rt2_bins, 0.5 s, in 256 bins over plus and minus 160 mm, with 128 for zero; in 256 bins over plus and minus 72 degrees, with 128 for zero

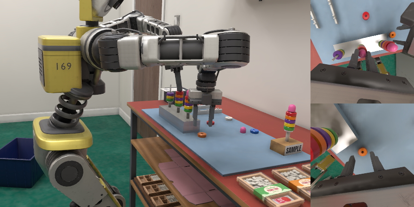R 397 -154 61, 0 0 -100, 91 -41 0, 44. L 391 14 160, 17 -9 -98, -49 -87 0, 21. Base. Camera -208 -993 386, 43 87 -25, 90 -43 4

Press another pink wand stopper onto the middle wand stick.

0 128 128 128 128 128 128 153 127 128 140 128 128 128 255 128 128 128
